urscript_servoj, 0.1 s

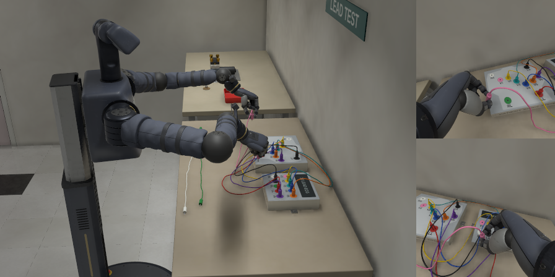R joints 88 39 -100 113 39 -67 117, 572 -72 157, 17 39 -91, 94 -34 3, 1, tips 14 35 124, 16 58 126, 7 44 66, -10 42 59, -22 41 53. L joints 58 55 -53 84 77 -52 27, 651 297 157, 3 -42 -91, -100 0 -4, 2, tips 14 -35 124, 16 -59 126, 7 -44 66, -10 -41 59, -21 -41 54. Torso joints 688. Base. Camera 86 -1652 1008, 16 89 -43, 98 -19 -2
servoj([1.5418, 0.6726, -1.7432, 1.9762, 0.6891, -1.1697, 2.0342]) # right
rq_move(251) # right
set_thumb([0.014, 0.035, 0.124]) # right
set_index([0.016, 0.058, 0.126]) # right
set_middle([0.007, 0.044, 0.066]) # right
set_ring([-0.010, 0.042, 0.059]) # right
set_little([-0.022, 0.041, 0.053]) # right
servoj([1.0059, 0.9633, -0.9221, 1.4598, 1.3500, -0.9099, 0.4780]) # left
rq_move(250) # left
set_thumb([0.014, -0.035, 0.124]) # left
set_index([0.016, -0.059, 0.126]) # left
set_middle([0.007, -0.044, 0.066]) # left
set_ring([-0.010, -0.041, 0.059]) # left
set_little([-0.021, -0.041, 0.054]) # left
set_torso([0.688])
set_base([0.000, 0.000, 0.0000])

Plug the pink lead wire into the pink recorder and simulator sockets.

servoj([1.4690, 0.7166, -1.6751, 1.9108, 0.6245, -0.9903, 2.0977]) # right
rq_move(255) # right
set_thumb([0.016, 0.046, 0.121]) # right
set_index([0.017, 0.048, 0.123]) # right
set_middle([0.007, 0.045, 0.064]) # right
set_ring([-0.010, 0.042, 0.057]) # right
set_little([-0.022, 0.042, 0.051]) # right
servoj([0.9870, 0.8815, -0.8823, 1.4269, 1.4197, -0.8775, 0.5597]) # left
rq_move(255) # left
set_thumb([0.015, -0.039, 0.123]) # left
set_index([0.017, -0.054, 0.124]) # left
set_middle([0.007, -0.044, 0.067]) # left
set_ring([-0.010, -0.041, 0.060]) # left
set_little([-0.022, -0.041, 0.053]) # left
set_base([0.000, 0.000, 0.0003])
